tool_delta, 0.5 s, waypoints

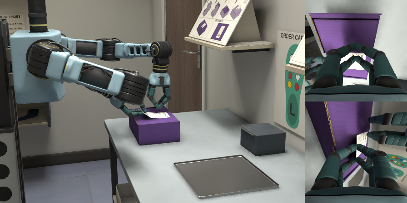R -55 419 1547, 78 60 17, 58 -80 14, 0, tips 18 -5 131, 19 7 131, -19 6 131, -19 -6 131. L 9 416 1616, -8 100 -2, 97 9 21, 0, tips 19 5 129, 19 -4 130, -19 -5 130, -19 4 129. Base. Camera 1326, -1 24 97, 100 3 0

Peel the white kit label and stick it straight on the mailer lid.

R499500500500500500500t500507496i500488495m500486493r500512494 L443512506502500500501t500495498i500511495m500510495r500491496 B500500500
